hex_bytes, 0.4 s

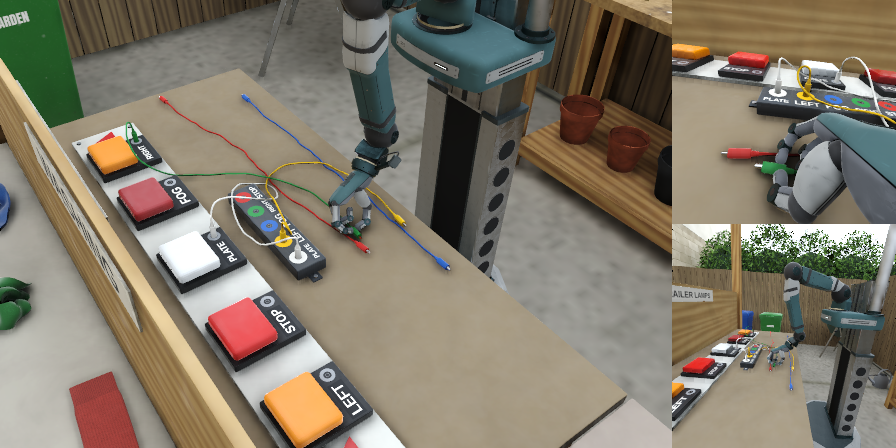R 37 1005 1089, 20 84 -51, -95 4 -31, 1, tips 17 34 107, 24 55 109, 7 44 67. Base. Camera 1005, 0 67 74, 100 0 0

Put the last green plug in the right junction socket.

85A80276C7F67B977FFFF7FB8307D980E7D47DB8008017DE800800800
